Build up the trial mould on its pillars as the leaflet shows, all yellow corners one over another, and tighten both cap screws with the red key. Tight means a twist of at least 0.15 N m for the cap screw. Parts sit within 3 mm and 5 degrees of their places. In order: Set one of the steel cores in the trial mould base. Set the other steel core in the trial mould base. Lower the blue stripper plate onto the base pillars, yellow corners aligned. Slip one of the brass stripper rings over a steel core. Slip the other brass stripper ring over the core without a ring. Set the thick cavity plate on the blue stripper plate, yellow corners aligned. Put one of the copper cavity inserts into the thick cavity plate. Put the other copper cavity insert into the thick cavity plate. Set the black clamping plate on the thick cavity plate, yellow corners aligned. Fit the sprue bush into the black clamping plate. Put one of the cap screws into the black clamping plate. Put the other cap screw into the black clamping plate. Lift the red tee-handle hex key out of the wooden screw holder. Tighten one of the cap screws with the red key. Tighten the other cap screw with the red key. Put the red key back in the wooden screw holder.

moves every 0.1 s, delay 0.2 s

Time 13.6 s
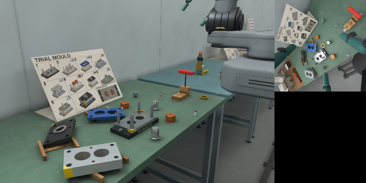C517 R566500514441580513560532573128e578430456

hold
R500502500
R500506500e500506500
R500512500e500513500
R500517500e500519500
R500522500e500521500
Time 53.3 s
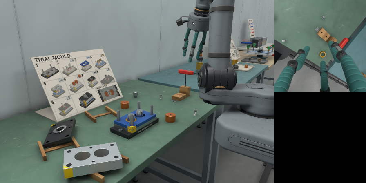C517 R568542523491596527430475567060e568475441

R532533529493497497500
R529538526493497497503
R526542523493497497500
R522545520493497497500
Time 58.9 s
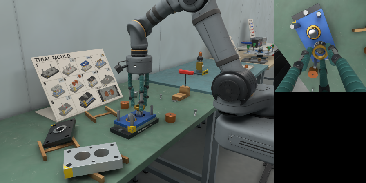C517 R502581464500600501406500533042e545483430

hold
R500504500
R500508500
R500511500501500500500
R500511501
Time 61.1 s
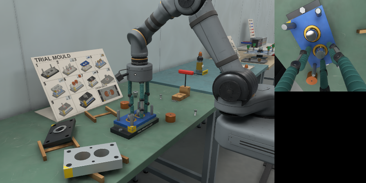C517 R503589464500600501406500533050e543485431

R485471474503493510500
R479479464503491513514
R477487459504490514500
R476492457505490514517
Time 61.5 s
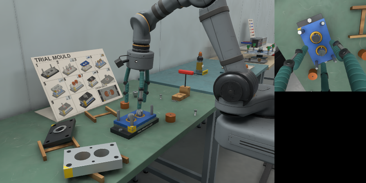C517 R498575458489599504404489527069e551480422

R475496455505489511500
R474500453504489507517
R474503453503489503500
R475505453503489500518
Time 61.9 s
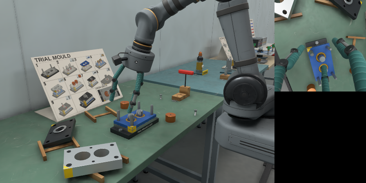C517 R488570439470595508406469510090e559478410

R476507453502490495500
R477509454501490491515
R478511457500490488500e459520489
R480513458498490486513e453525491
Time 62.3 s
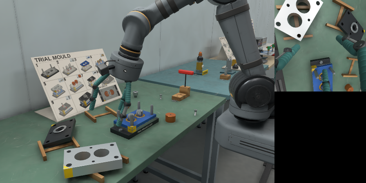C517 R476572418470595508405470494112e553480403

R481515458497490485500e449530492
R481517461497490486500
R484519469498493490500
R489519479498496495500
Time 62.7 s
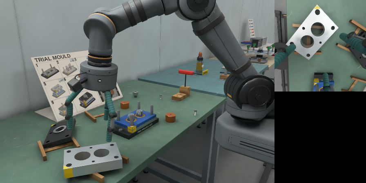C517 R468577402487599504403488481128e532491399

R495512490498498498500
hold
R499499501
R500499500
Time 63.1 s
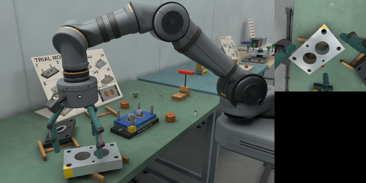C517 R462585390501600501404501472128e519502396

hold
hold
R500512501499501501500
R500523501
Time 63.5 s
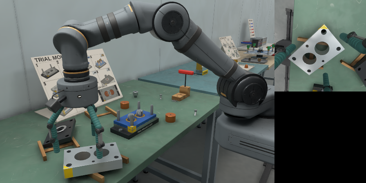C517 R462585389501600500404501472128e519501396

R500526500
R499521499
R500512500500500501500
hold
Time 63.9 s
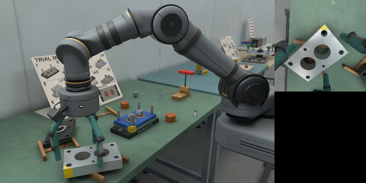C517 R462591390500600499404500473128e518503396

hold
R500500500500500500475
hold
hold
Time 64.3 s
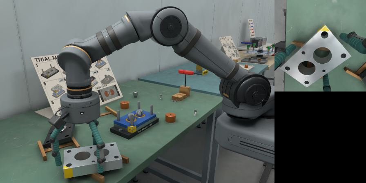C517 R462596390499600500404499473128e518504396

hold
hold
R500500500
hold
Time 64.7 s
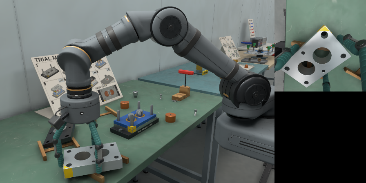C517 R462596390499600499404499473113e518504396

hold
hold
hold
R500490501
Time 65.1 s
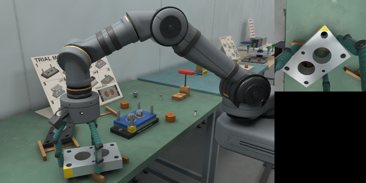C517 R462596390499600500404499473112e518504396

R501478503500499500500
R506465513500495500500
R513456524500491500500
R518461536500489500500
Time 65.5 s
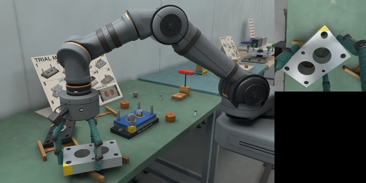C517 R462594390499600500404499473112e519502396

R521471544500488499500
R524480548501488498500
R525485550501487498500
R525489550501487499500
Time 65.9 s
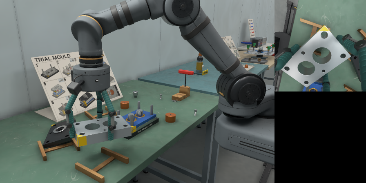C517 R468579401498600499409498459112e528491405

R525492551501487499500
R525495551501487498500e514492520
R525497551501488498500
R525499550501488499500
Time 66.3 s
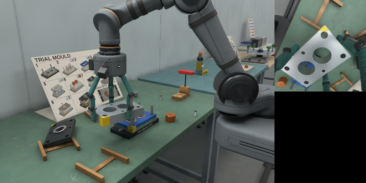C517 R478574423498600500419498442112e537484415

R525502550501488499500
R521505541501492499500
R514507528501496499500
R507504513
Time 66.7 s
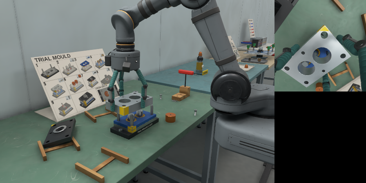C517 R491574447498600500434499425112e543481424

R503499503
hold
hold
R500503500501499500500
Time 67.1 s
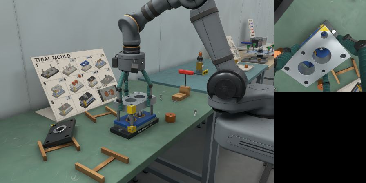C517 R495577455499600500437499423112e543481428

R500508501
R501510500501500499500
R501510500
R500510501
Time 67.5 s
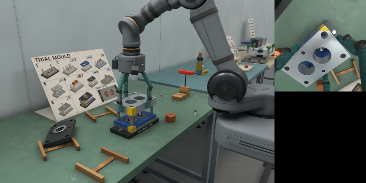C517 R495579455499600500437500422112e543481428

R500510501
R500510501
R500510501
R500509501
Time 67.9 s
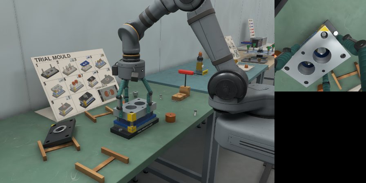C517 R495585455500600500437500422112e540483429

R500506501
R500502501
hold
hold
